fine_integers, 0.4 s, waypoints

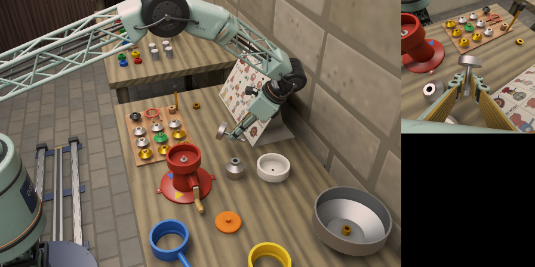R 887 48 87, -45 30 -84, 60 80 -4, 14. Camera 487 -977 974, 20 76 -62, 96 -28 -4
88703,4785,8715,-8376,-24371,-1938,1423

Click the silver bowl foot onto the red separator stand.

83572,2628,18386,-11872,-25163,3011,749
